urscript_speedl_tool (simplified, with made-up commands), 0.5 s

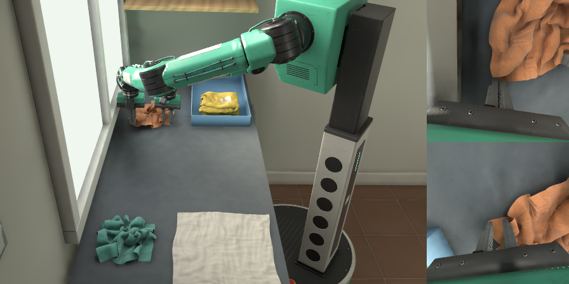R -169 988 1643, -6 100 0, -100 -6 -2, 19. L -307 952 1576, 0 100 -1, 100 0 2, 2. Base. Camera 1782, 2 55 83, 100 -3 0

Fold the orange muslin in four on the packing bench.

right: speedl(in_tool([0.000, -0.016, 0.001, 0.00, 0.00, 0.00]), a=5)
right: rq_move(188)
left: speedl(in_tool([0.000, 0.000, 0.000, 0.00, 0.00, 0.00]), a=5)
left: rq_move(246)
set_base([0.000, 0.000, 0.000])
